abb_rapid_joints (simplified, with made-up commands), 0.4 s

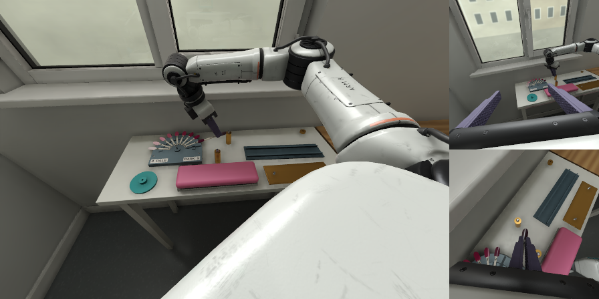R joints 102 39 -103 86 -94 104 145, 502 -320 105, -8 -39 -92, -98 18 0, 6. L joints 26 53 48 144 -71 94 17, 327 237 367, 70 -64 -33, -67 -74 2, 128. Torso joints 276. Base. Head -40 45. Camera 133 -52 467, 55 -45 -71, -64 -77 0
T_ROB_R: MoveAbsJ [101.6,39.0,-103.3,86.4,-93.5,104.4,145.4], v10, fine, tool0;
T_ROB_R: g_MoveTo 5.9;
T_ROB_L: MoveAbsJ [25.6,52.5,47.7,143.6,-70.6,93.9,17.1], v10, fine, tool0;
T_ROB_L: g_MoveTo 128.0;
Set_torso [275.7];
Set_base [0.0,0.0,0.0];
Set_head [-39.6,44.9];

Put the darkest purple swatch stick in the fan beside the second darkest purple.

T_ROB_R: MoveAbsJ [98.6,21.4,-106.6,60.5,-87.5,102.8,150.6], v300, fine, tool0;
T_ROB_R: g_MoveTo 0.0;
T_ROB_L: MoveAbsJ [25.4,52.0,47.9,143.8,-70.7,94.0,16.9], v10, fine, tool0;
Set_torso [277.5];
Set_base [-0.1,0.1,0.0];
Set_head [-39.5,44.8];
